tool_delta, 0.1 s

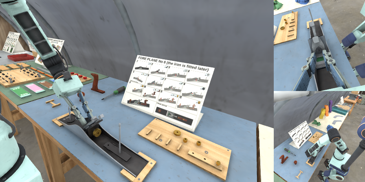R -190 349 499, 56 71 -43, -60 -1 -80, 24. Base. Camera 423, 2 41 91, 100 -4 0

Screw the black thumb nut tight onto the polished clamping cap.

R501504500501499500499 B500500500
